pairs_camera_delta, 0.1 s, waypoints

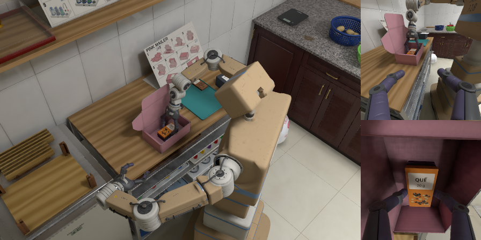R -68 49 1882, -22 80 56, 71 53 -47, 54, tips 0 -36 146, 0 34 147. L -190 226 1564, 49 -41 77, 86 38 -34, 70, tips 0 44 146, 0 -43 147. Base. Camera 1484, 0 -67 -75

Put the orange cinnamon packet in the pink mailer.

R: position x=+0 y=+0 z=+0 grip=+33 thumb thumb_x=+0 thumb_y=-17 thumb_z=+0 index index_x=+0 index_y=+18 index_z=+0 | L: position x=+0 y=+0 z=+0 grip=+1 thumb thumb_x=+0 thumb_y=-2 thumb_z=+0 index index_x=+0 index_y=+0 index_z=+0 | base forward=+0 left=+0 turn_left=+0.0
